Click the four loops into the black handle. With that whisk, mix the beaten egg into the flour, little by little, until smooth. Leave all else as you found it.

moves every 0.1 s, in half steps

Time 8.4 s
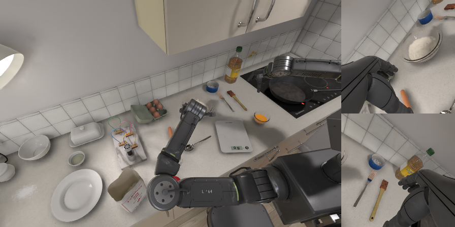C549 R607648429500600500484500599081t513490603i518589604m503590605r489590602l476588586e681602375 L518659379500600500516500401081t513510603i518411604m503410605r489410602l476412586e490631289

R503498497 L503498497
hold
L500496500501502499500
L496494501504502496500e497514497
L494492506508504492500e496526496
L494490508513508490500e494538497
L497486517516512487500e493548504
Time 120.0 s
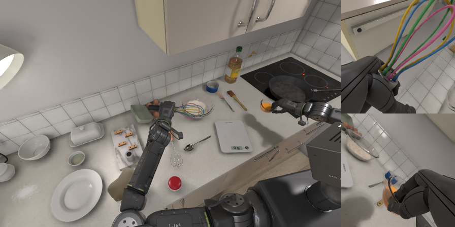C549 R635676407474589536438455565000t515530605i519543606m504540603r490542601l478547591e718644327 L497642386511564576483576438009t513498605i516475571m505477566r493480565l485470583e467644267

hold
hold
hold
hold
hold
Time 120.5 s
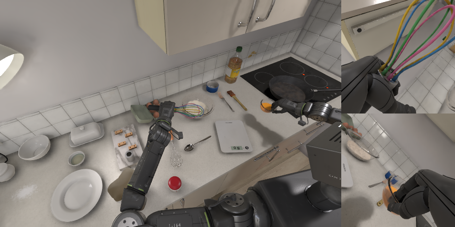C549 R635676407474589536438455565000t515530605i519543606m504540603r490542601l478547591e718644327 L497642386511564576483576438009t513498605i516475571m505477566r493480565l485470583e467644267

hold
hold
hold
Rt500524490m500499500
hold
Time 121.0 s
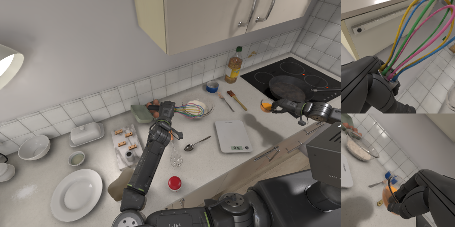C549 R635676407474589536438455565000t515530605i519543606m504540603r490542601l478547591e718644327 L497642386511564576483576438009t513498605i516475571m505477566r493480565l485470583e467644267

hold
hold
hold
hold
hold
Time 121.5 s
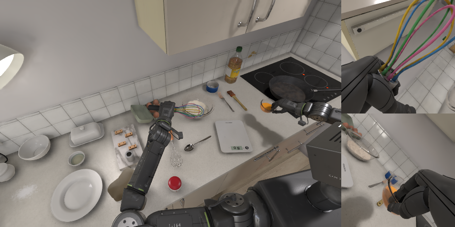C549 R635676407474589536438455565000t515530605i519542606m504540603r490542601l478547591e718644327 L497642386511564576483576438009t513498605i516475571m505477566r493480565l485470583e467644267

hold
hold
R494498503 L494488500499500504500
R484498510t499525489l497500500 L486474506496498510500
R465498521 L469448514492498523500
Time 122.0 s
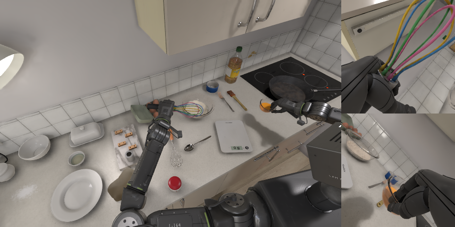C549 R635676408474589536438455565000t515530605i519542606m504540603r490542601l478548591e717643329 L496641386509565576482576437009t513498605i516475571m505477566r493480565l485470583e467644268

R448500533500498497500e466478562 L455424520487496533500
R432500542 L441400525484498544500
R422500550499498496500 L434386530480498551500
R417500552499500496500 L428376533479498555500
R414500552499500496500 L432380540479496558500
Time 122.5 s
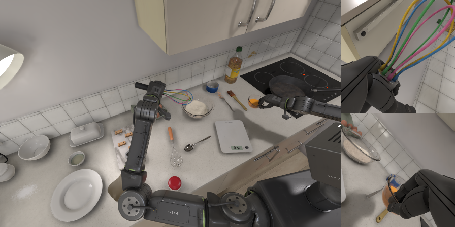C549 R622677417475590535436458564000t514530605i519542606m504540603r490542601l478548591e709639344 L483623392488572568463560429009t513498605i516475571m505477566r493480565l485470583e468649287

R414500552499498496500l499498500 L455414559476496561500
R415500554 L486460582477494562500
R415498554500498497500 L523514596480494557500
R414498555500500497500 L548556602484494547500e541492583
R414500552501500496500 L561582600487494538500e538510569
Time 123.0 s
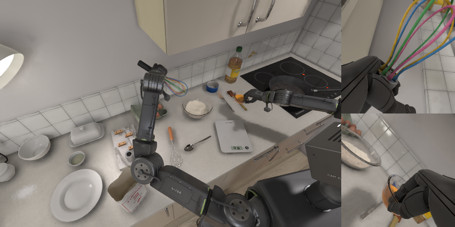C549 R602677429478592533434461565000t514530605i519542606m504540603r490542601l478548592e693636359 L481618410457571556446529421009t513498605i516475571m505477566r493480565l485470583e476641312

R412500554500500494500 L565594599490496535500e541516569
R414500552 L568600599489496534500e547520569
R414500555500498497500 L571602599489496534500
R415500554500498497500 L571602599490496533500
R414500555500498497500 L571602599490498533500
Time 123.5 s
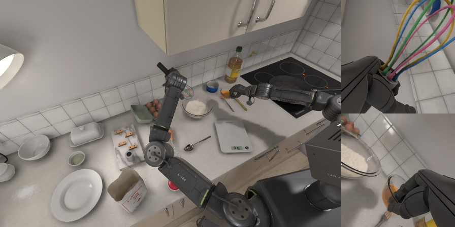C549 R585678441481593532432464564000t514530605i519542606m504540603r490542601l478548592e673635370 L494638430440564548444510418009t513498605i516475571m505477566r493480565l485470583e485644326

R415500554499498496500e381498531 L572602598490498533500
R414500552500500494500e377504524 L569600595490498533500
R414498547503500494500e378510517 L561602583492498528500
R414498538507500490500e376514511 L545602568494498523500
R421498514516500484500e398506503 L527602544
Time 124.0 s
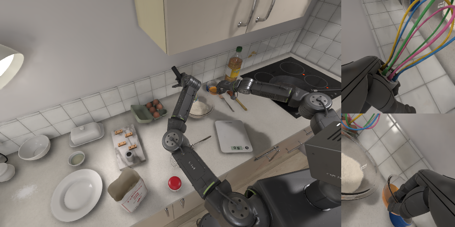C549 R567678451485594532430467564000t514530605i519542606m504540603r490542601l478548592e650635374 L505658448428555543445493417009t513498605i516475571m505477566r493480565l485470583e501649340

R432500489523500477500i497485493m500498499l497498500e418488497 L510598521
R442500467527500473500 L499594507
R453500459531500472500 L493586499
R465500462530500473500i499486494l499497499 L493572496
R476500470527500476500 L494556494500500497500
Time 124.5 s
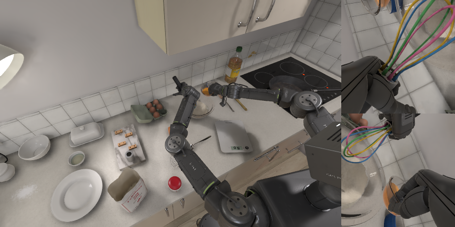C549 R557679447502587549424469558000t514531605i516544606m504540603r490541601l477546592e638631373 L504676450427553543445492417009t513498605i516475571m505477566r493480565l485470583e503657341

R486500480523500480500 L499532496
R493500487520500480500t502523490i501484494r500499500l500498500 L500516497
R497500492518498482500
R500498494518500482500
R500500494517500483500
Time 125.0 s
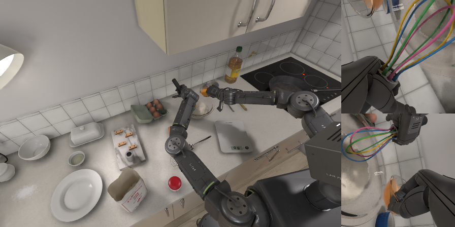C549 R556679445513578560420473553000t515531605i517543606m504540603r490541602l477546592e634630373 L504679450428554543445493417009t513498605i516475571m505477566r493480565l485470583e503659340

R499500493517500483500
R499500493517500483500
R499500493517500483500
R500500494517500486500e486512500
R500500494514500489500
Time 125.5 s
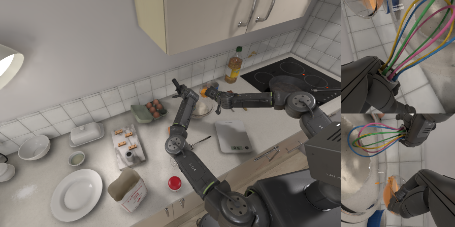C549 R555679445521570568417476551000t515531605i517543606m504540603r490541602l477546592e631630372 L504679450428554543445493417009t513498605i516475571m505477566r493480565l485470583e503659340

R501498496510500493500
hold
hold
hold
hold
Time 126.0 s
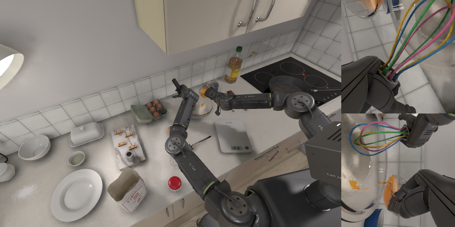C549 R555679445524566571416476550000t515531605i517543606m504540603r490541602l477546592e630631372 L504679450428554543445493417009t513498605i516475571m505477566r493480565l485470583e503659340

hold
R503498497
hold
R504498496
hold
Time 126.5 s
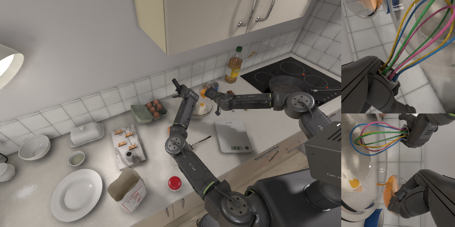C549 R555679445524566571416476550000t515531605i517543606m504540603r490541602l477546592e630631372 L504679450428554543445493417009t513498605i516475571m505477566r493480565l485470583e503659340

hold
R503498497
hold
hold
hold
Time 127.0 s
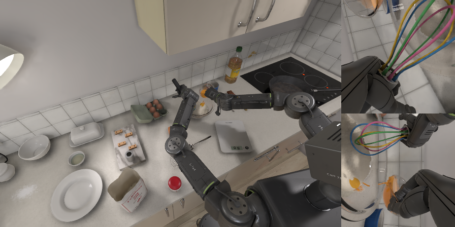C549 R555679445524566571416476550000t515531605i517543606m504540603r490541602l477546592e631631372 L504679450428554543445493417009t513498605i516475571m505477566r493480565l485470583e503659340

hold
hold
hold
hold
hold
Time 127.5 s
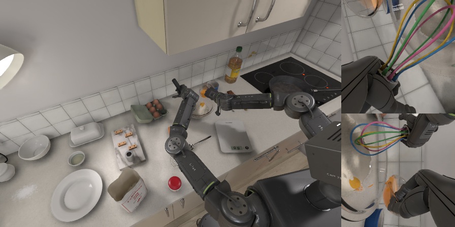C549 R555679445524566571416476550000t515531605i517543606m504540603r490541602l477546592e631631372 L504679450428554543445493417009t513498605i516475571m505477566r493480565l485470583e503659340

hold
hold
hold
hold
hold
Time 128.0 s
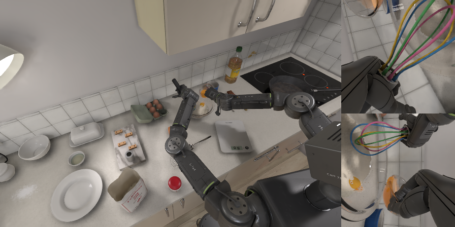C549 R555679445524566571416476550000t515531605i517543606m504540603r490541602l477546592e631631372 L504679450428554543445493417009t513498605i516475571m505477566r493480565l485470583e503659340

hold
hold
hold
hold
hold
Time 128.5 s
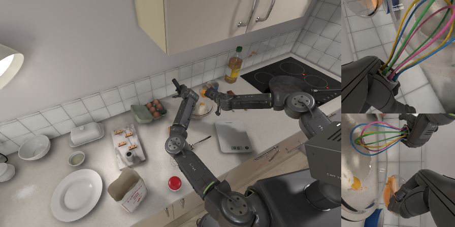C549 R555679445524566571416476550000t515531605i517543606m504540603r490541602l477546592e631631372 L504679450428554543445493417009t513498605i516475571m505477566r493480565l485470583e503659340

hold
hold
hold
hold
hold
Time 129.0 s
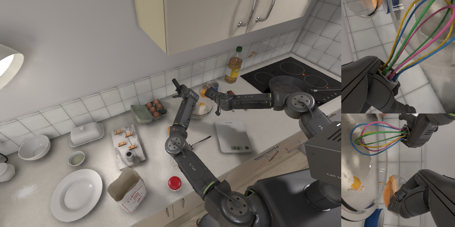C549 R555679445524566571416476550000t515531605i517543606m504540603r490541602l477546592e631631372 L504679450428554543445493417009t513498605i516475571m505477566r493480565l485470583e503659340

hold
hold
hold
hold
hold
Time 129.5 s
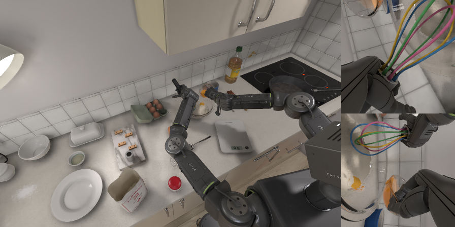C549 R555679445524566571416476550000t515531605i517543606m504540603r490541602l477546592e631631372 L504679450428554543445493417009t513498605i516475571m505477566r493480565l485470583e503659340

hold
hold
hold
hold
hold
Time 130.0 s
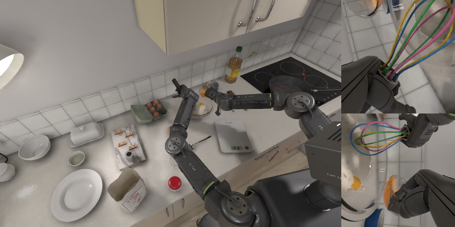C549 R555679445524566571416476550000t515531605i517543606m504540603r490541602l477546592e631631372 L504679450428554543445493417009t513498605i516475571m505477566r493480565l485470583e503659340

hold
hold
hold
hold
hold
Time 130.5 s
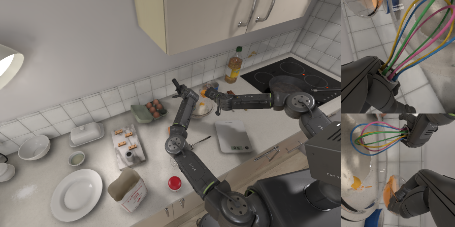C549 R555679445524566571416476550000t515531605i517543606m504540603r490541602l477546592e631631372 L504679450428554543445493417009t513498605i516475571m505477566r493480565l485470583e503659340

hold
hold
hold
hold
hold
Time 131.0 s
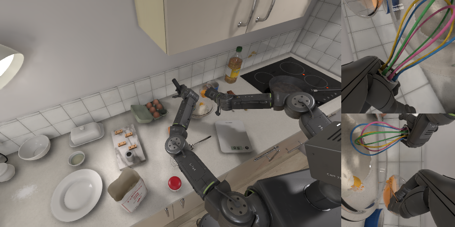C549 R555679445524566571416476550000t515531605i517543606m504540603r490541602l477546592e631631372 L504679450428554543445493417009t513498605i516475571m505477566r493480565l485470583e503659340

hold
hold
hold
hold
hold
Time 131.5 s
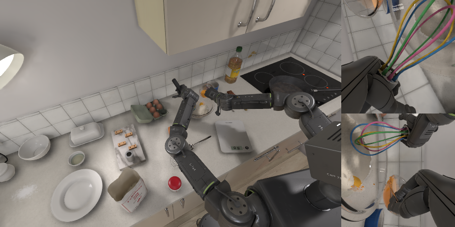C549 R555679445524566571416476550000t515531605i517543606m504540603r490541602l477546592e631631372 L504679450428554543445493417009t513498605i516475571m505477566r493480565l485470583e503659340

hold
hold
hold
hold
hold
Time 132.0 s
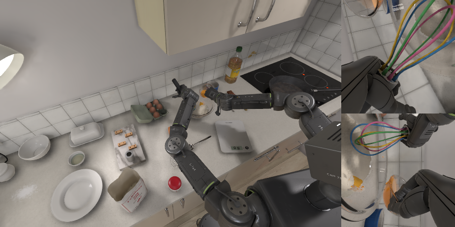C549 R555679445524566571416476550000t515531605i517543606m504540603r490541602l477546592e631631372 L504679450428554543445493417009t513498605i516475571m505477566r493480565l485470583e503659340

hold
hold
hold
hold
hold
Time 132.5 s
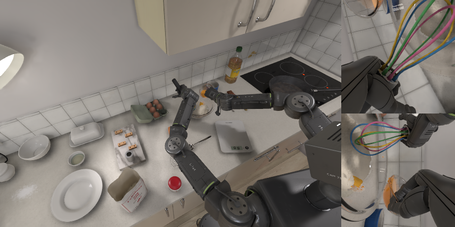C549 R555679445524566571416476550000t515531605i517543606m504540603r490541602l477546592e631631372 L504679450428554543445493417009t513498605i516475571m505477566r493480565l485470583e503659340

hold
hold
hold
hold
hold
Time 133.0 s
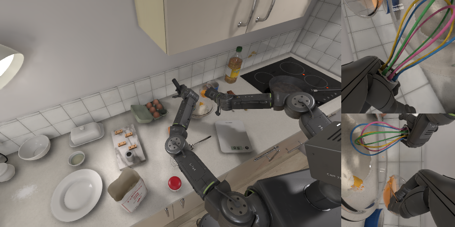C549 R555679445524566571416476550000t515531605i517543606m504540603r490541602l477546592e631631372 L504679450428554543445493417009t513498605i516475571m505477566r493480565l485470583e503659340

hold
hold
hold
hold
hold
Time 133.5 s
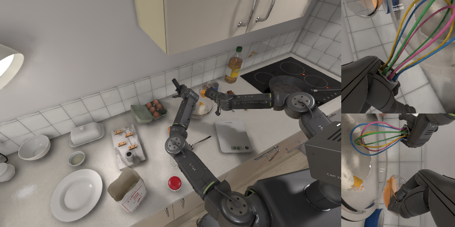C549 R555679445524566571416476550000t515531605i517543606m504540603r490541602l477546592e631631372 L504679450428554543445493417009t513498605i516475571m505477566r493480565l485470583e503659340

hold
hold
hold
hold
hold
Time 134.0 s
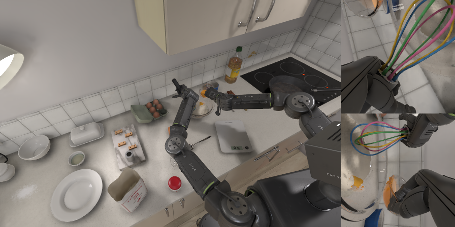C549 R555679445524566571416476550000t515531605i517543606m504540603r490541602l478546592e631631372 L504679450428554543445493417009t513498605i516475571m505477566r493480565l485470583e503659340

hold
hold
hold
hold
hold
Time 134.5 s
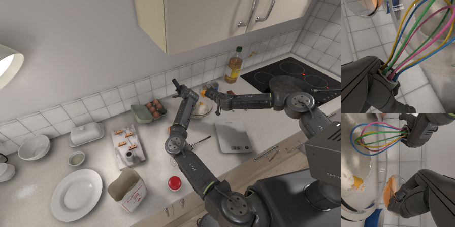C549 R555679445524566571416476550000t515531605i517543606m504540603r490541602l478546592e631631372 L504679450428554543445493417009t513498605i516475571m505477566r493480565l485470583e503659340

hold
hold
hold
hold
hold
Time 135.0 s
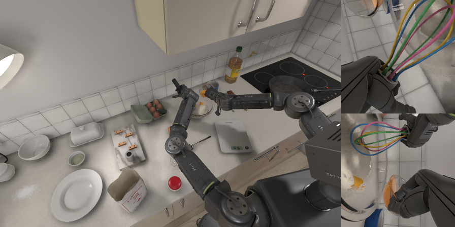C549 R555679445524566571416476550000t515531605i517543606m504540603r490541602l478546592e631631372 L504679450428554543445493417009t513498605i516475571m505477566r493480565l485470583e503659340

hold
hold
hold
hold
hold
